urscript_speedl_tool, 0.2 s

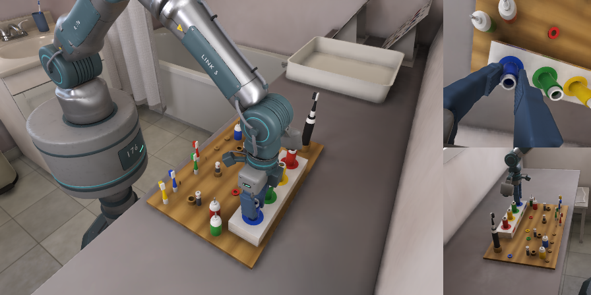R 85 524 403, 1 100 2, 56 -2 83, 25. Camera 616, 0 65 76, 100 0 0

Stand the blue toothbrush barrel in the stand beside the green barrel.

speedl(in_tool([0.000, 0.000, 0.000, 0.00, 0.00, 0.00]), a=5)
rq_move(150)
